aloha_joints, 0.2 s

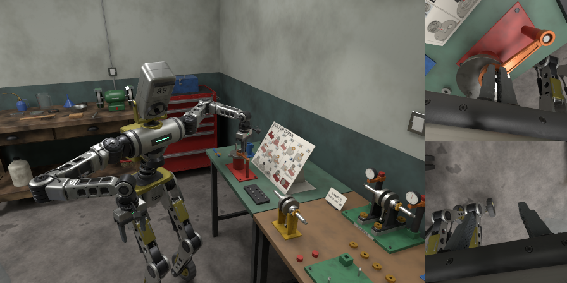R joints 61 80 -62 127 -94 92 -134, 330 -321 132, 0 0 -100, 0 -100 0, 70. L joints 82 121 -84 119 -87 87 5, 204 515 151, 0 0 -100, 10 -99 0, 6. Torso joints 379. Base. Camera 1132 -723 850, -64 67 -39, 73 69 -2
[1.432, 2.106, -1.473, 2.083, -1.521, 1.517, 0.082, 0.05, 1.069, 1.402, -1.079, 2.218, -1.636, 1.613, -2.346, 0.64, 0.379, 0.000, 0.000, 0.000]

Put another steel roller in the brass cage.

[1.429, 2.106, -1.485, 2.084, -1.528, 1.502, 0.082, 0.19, 1.069, 1.402, -1.079, 2.218, -1.636, 1.613, -2.346, 0.64, 0.379, 0.000, 0.000, 0.000]
